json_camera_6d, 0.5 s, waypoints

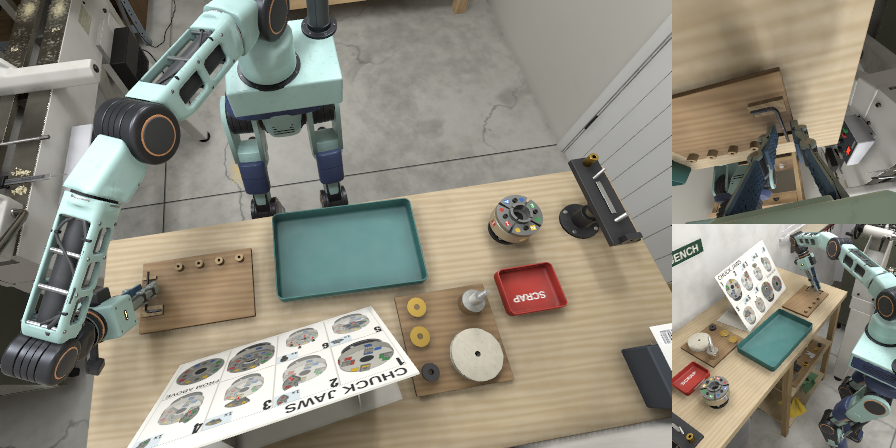R -419 146 790, -2 -15 99, -99 17 1, 24. Base. Camera 809, -2 -41 -91
{"arm": {"position": [-0.419, 0.146, 0.790], "rotation": [0.170, 0.974, 0.149, -0.985, 0.171, 0.007], "gripper": 0.024}, "base": [0.000, 0.000, 0.000]}

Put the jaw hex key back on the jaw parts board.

{"arm": {"position": [-0.421, 0.135, 0.762], "rotation": [0.167, 0.978, 0.125, -0.986, 0.169, -0.001], "gripper": 0.060}, "base": [0.000, 0.000, 0.000]}
